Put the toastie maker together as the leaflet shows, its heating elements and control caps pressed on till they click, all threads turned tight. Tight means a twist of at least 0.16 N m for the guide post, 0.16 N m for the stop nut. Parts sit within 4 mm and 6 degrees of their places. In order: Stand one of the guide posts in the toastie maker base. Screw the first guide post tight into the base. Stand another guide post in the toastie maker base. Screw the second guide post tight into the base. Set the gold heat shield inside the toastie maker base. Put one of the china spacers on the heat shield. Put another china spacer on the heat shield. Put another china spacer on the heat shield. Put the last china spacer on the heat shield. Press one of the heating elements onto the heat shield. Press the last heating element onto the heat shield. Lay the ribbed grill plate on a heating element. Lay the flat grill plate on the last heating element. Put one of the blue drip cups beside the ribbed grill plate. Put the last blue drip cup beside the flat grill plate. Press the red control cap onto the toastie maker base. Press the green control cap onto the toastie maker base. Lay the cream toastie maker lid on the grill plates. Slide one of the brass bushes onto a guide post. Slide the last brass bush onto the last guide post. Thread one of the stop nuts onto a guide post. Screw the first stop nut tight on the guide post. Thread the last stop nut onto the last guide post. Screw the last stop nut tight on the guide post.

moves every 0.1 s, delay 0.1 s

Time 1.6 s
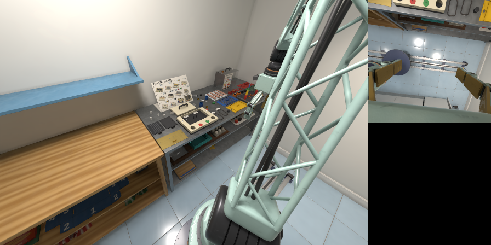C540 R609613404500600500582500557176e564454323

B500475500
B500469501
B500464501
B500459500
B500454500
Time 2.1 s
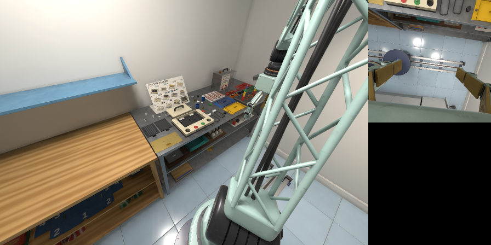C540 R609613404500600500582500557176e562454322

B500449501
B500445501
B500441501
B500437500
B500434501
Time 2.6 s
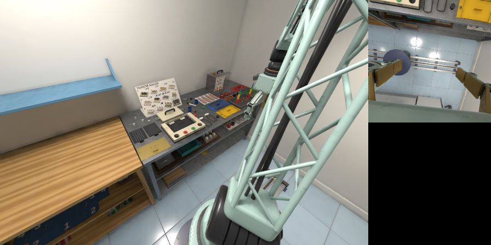C540 R609613404500600500582500557176e561454322

B500433501
B500431501
B499429500
B499428501
B500429501
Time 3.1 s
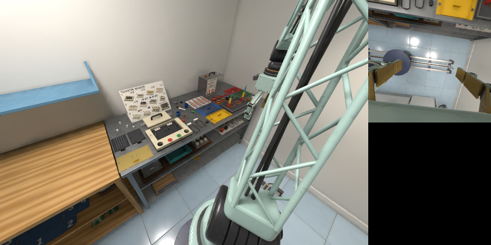C540 R609613404500600500582500557176e561454322

B500429501
B500429501
B500431501
B499433500
B499436500
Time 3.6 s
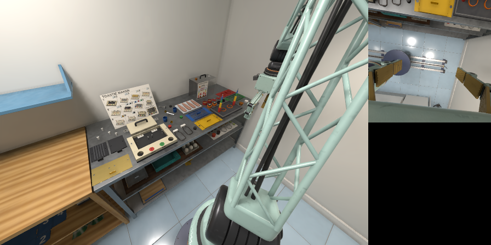C540 R609613404500600500582500557176e564454324

B500438501
B500442501
B499446501
B499450500
R500500500 B500454500
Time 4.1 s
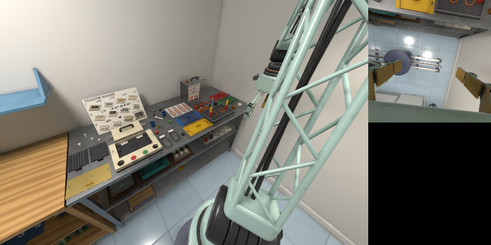C540 R609613404500600500582500557176e562454322

B500459500
B499465501
B499471501
B500476500
B500482500
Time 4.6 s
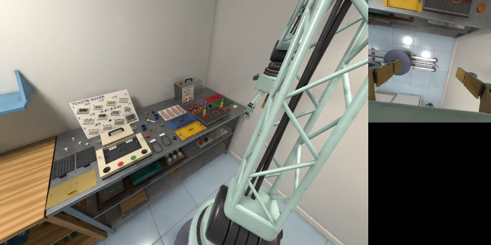C540 R609613404500600500582500557176e563454323

B500488500
hold
hold
R500500499
hold
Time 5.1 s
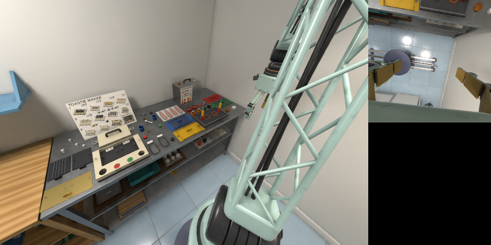C540 R609613404500600500582500557176e564454324

hold
hold
R496501501500500500460
R489503504500499501460
R475507509500497501460
R461511514501496502460
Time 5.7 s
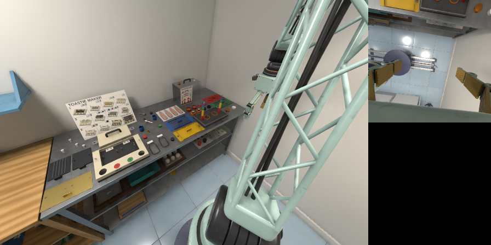C540 R607613404499600500582500557174e564454324

R449514517501495503460
R445515518501494503460
R442516519502493504460
R441516519502494504460
R443516520502494505460
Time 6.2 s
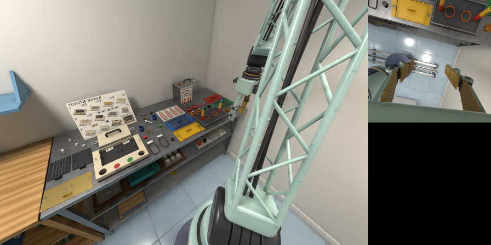C540 R582621413497600500576502565104e556455331

R442517520502494505460
R442516520502494505461
R441515519503494505500
R442516520503494506500
R443516519503494506500
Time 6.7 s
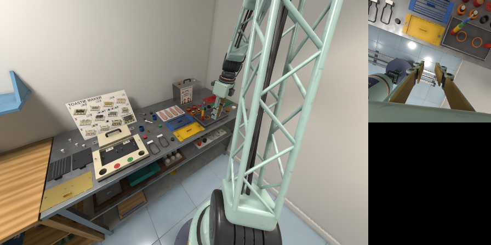C540 R551629424492600502568504573037e545459342

R443516520503494505500
R442516520503494505500
R441516520503494505500
R442516520503494505500
R442516520503493505500
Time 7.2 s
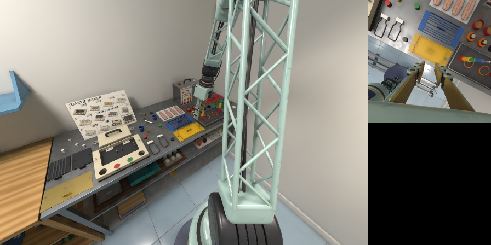C540 R518639435486599504559505581037e530467356

R442516520503494506500
R442516520503494505500
R442516520503494505500
R442516520503494505500
R443515520504494505500
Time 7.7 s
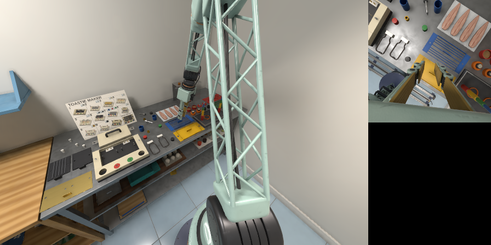C540 R491647444481598504550506587037e518474365

R442515520504494505500
R441516520504494505500
R442516521504494505500
R441516521504494505500
R441516520504495505500
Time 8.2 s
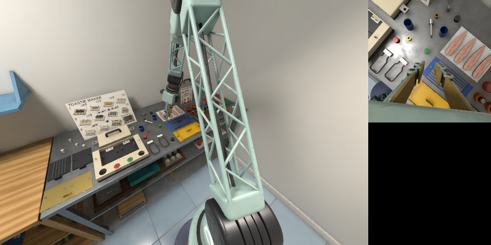C540 R461655454476597506539504592037e502484375

R441516521504495505500
R442516520504494505500
R444515520504494505500
R451514517504495505500
R461511514504497504500
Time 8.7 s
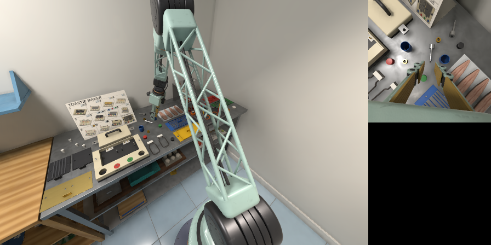C540 R431664465471595507529502596037e486498383

R477511509503498503500
R489512505
R497511502
R500507501
R501503500
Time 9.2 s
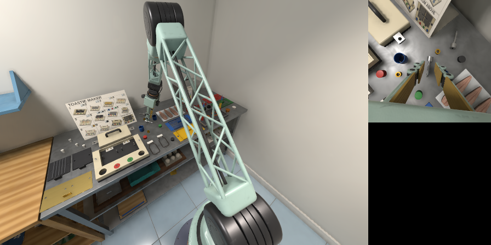C540 R419670469468594508526500597037e480506387

hold
hold
hold
hold
R499503500500501501500
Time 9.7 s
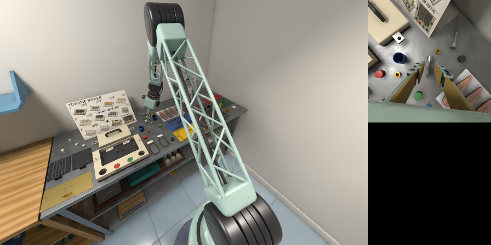C540 R420671469467594509526500597037e480506387

R498507499500502501489
R499514499500502500500
R499518499
R500516500
R500510501
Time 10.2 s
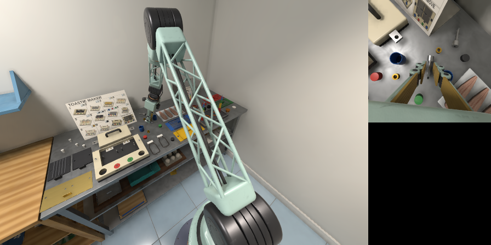C540 R419677468467594509528500596026e479509389

R501504500
R500502500
hold
R500499500500500500475
hold
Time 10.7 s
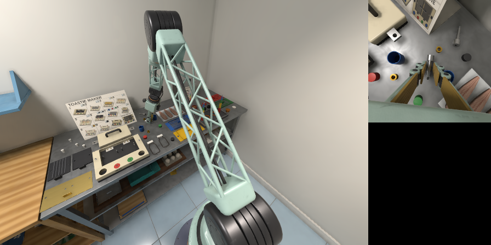C540 R419679469467594510528500596026e478510390

hold
hold
hold
hold
hold
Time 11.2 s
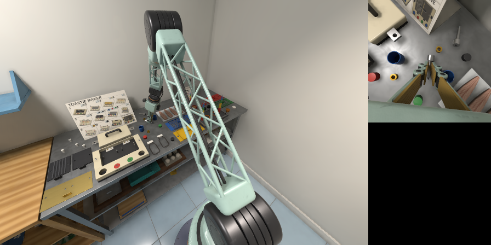C540 R419679469467594510528500596010e479510390

hold
R500497500
R500492500
R500480499
R500470497501499499500
R499464492503497494500
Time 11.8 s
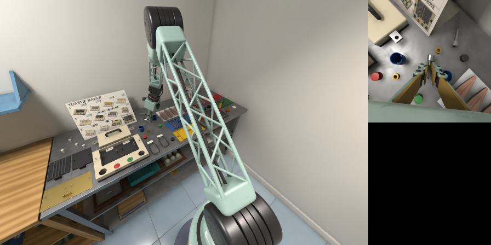C540 R419674468467594510528500596010e479508388

R498467486505496490500
R497475481507495487500
R497483479508494485500
R497491478507494484500
R497494478507494484500
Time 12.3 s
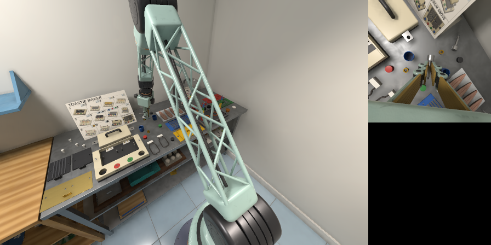C540 R418660460483597518518485597010e475495374

R497497478506494483500
R496498477507494482500
R496499474507493480500
R495498469508492477500
R495498465508491473500
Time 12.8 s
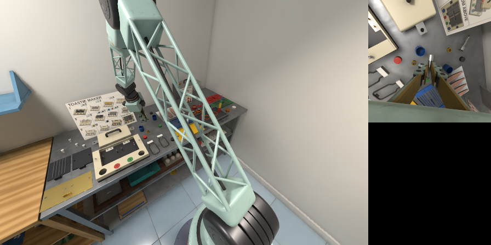C540 R417659447510595529499471596010e461492361

R494498462508490470500
R494497461507490469500
R494497460507491468500
R494498459506492467500
R493498459505493466500
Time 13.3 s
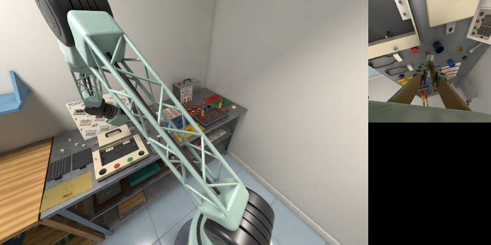C540 R414657425551572546463470588010e429503343

R494497459504494466500
R494497459503496466500
R494498461502497467500
R495499466502498471500
R497501474502499477500
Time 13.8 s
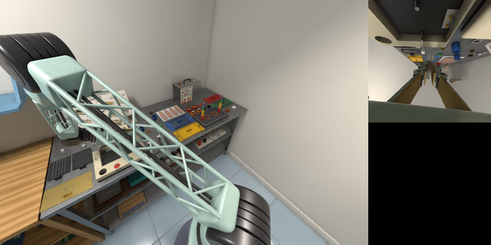C540 R411655406575538554445491583010e408522333

R498506484501500487500
R500511493500501494500
R501510498
R500506500
R500503500
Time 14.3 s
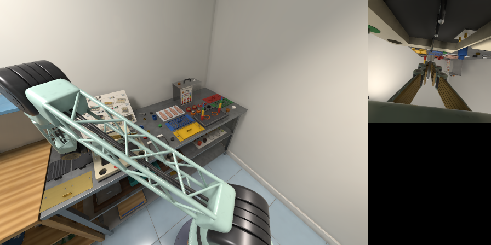C540 R410659401581524554444500583010e398537329

hold
hold
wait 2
R499500499
R497501499
R497503499500500499500
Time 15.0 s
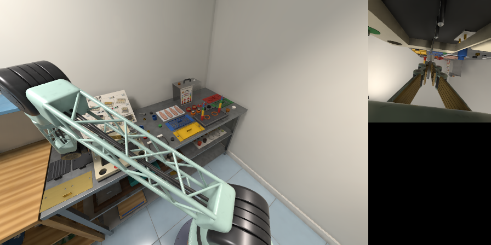C540 R410659400580525554444500583010e397538329

R498504499
R499506499
R499506500
R499506501
R500506501500499501500
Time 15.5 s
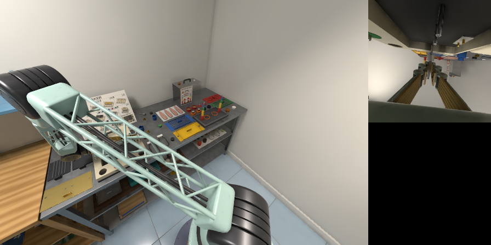C540 R409661400581523554444500583010e396540330

R500507501
hold
hold
R500503501
R500500501
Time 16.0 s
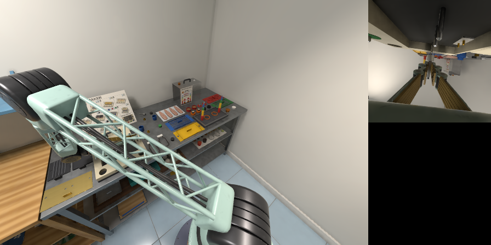C540 R409661400581521555444500583010e395542329

R500499501
hold
hold
hold
hold
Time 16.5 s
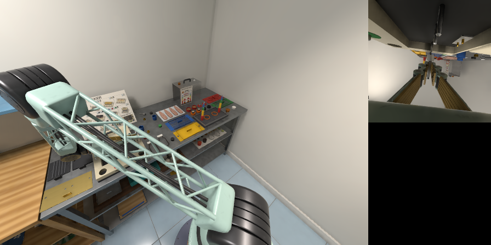C540 R409661400580524555444500583010e396539329

hold
R501499500500501500500
R501499500500501499500
hold
hold
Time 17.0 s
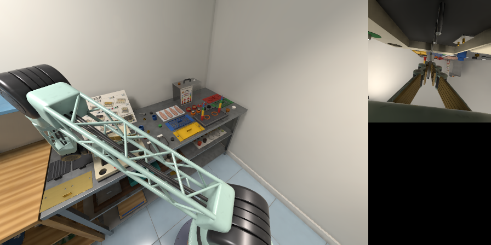C540 R409661400581524554444500583010e396540329

R500501500
R500502500
R500502500
R499503500
hold
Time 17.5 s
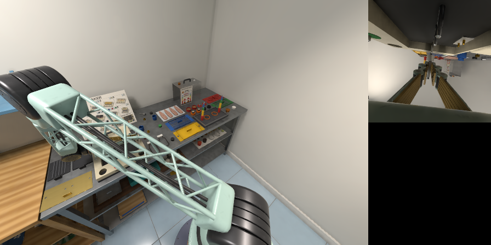C540 R409661400581523554444501583010e396541330

hold
R500498501
R500496501
R499496501
R498498501
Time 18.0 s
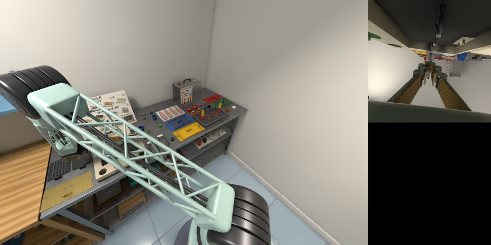C540 R409661400581523554444501583010e396540330

hold
hold
R500501500
R500502500
R500502500
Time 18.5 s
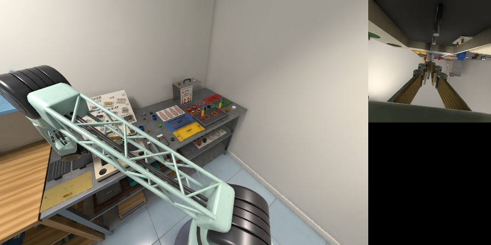C540 R409661400581523554444500583010e396540330

R500503500
hold
hold
R500501500
R500499500
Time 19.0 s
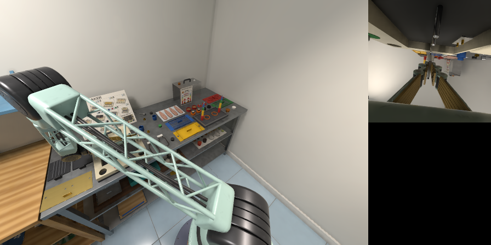C540 R409661401581522554444500583010e396541330

hold
R500499499
hold
hold
R500500500
R500502500
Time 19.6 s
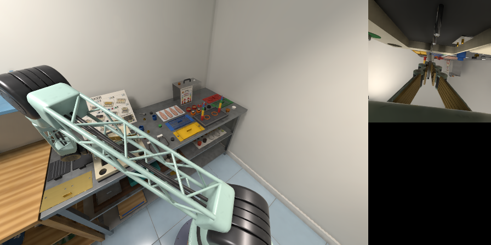C540 R409661400581523554444500583010e396540329

hold
R500503500
hold
hold
R500501500
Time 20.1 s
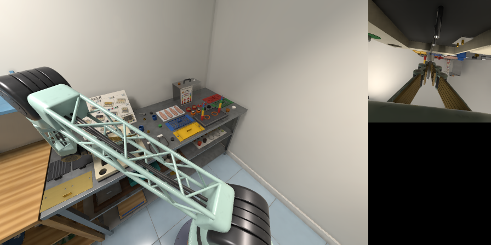C540 R409661400581522554444500583010e396541330

R500499500
hold
R501499499
hold
hold
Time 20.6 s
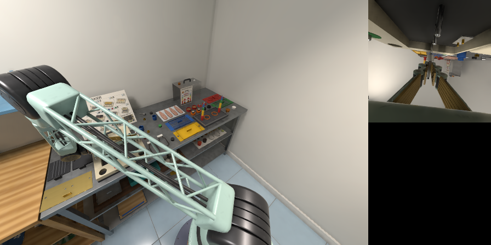C540 R409661400581523554444500583010e396540329

hold
R500501500
R500503500
R500503500
hold
hold
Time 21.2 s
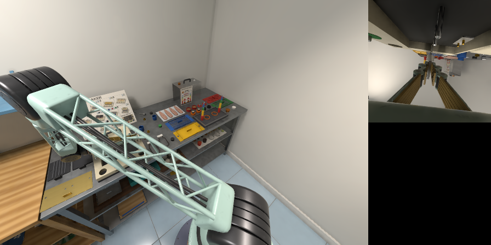C540 R409661400581522554444500583010e396541329

R500501500
R500499500
R501499500
R502499500
hold
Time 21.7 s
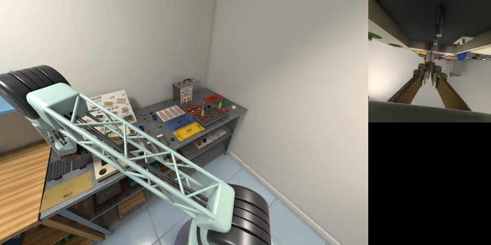C540 R409661400581523554444500583010e396540329

hold
hold
R500502500
hold
R500502500
R500501500
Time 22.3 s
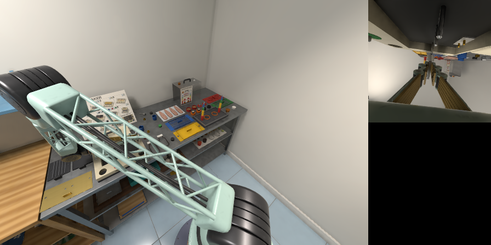C540 R409662400581523554444500583010e396541329

hold
hold
R500501500
R500502500
R499502500
R499502500
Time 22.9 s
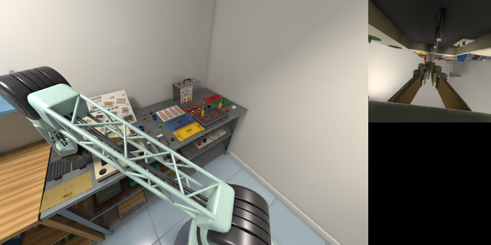C540 R409662400581523554444500583010e396541330

hold
hold
hold
R499500500500500501529
hold
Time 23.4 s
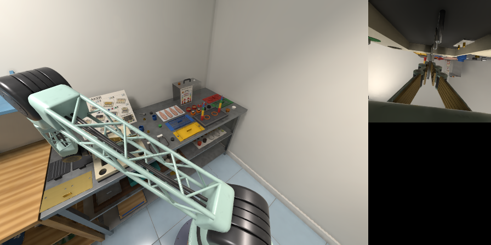C540 R409663400581523554444500583012e396542330

hold
hold
hold
hold
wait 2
R501500500499500501500
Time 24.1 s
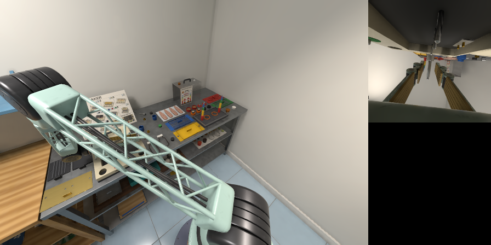C540 R409663400581524554445500583040e396541330

R501500500497500504500
R501499501493500509500
R502499502489500515500
R503499502486500520500
R503499502485500523500
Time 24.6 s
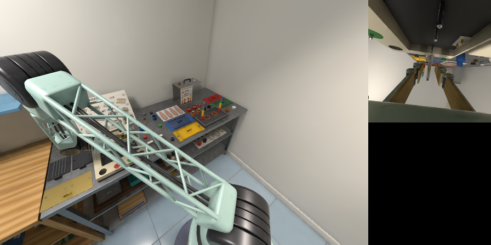C540 R410663401576541551444500583040e401532330

R503499502484501525500
R503499502483501525500
R502498502483501524500
R502499502483501524500
R502499502483501525500
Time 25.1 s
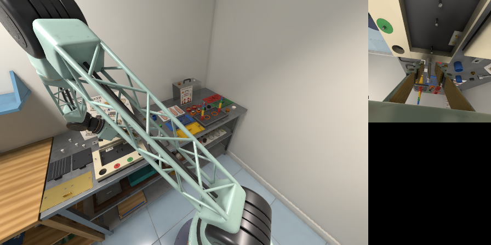C540 R411663401548581532444500583040e429498336

R503499502483500525500
R503498502483500524500
R502498503484500523500
R502499503485501521500
R502501502487501518494
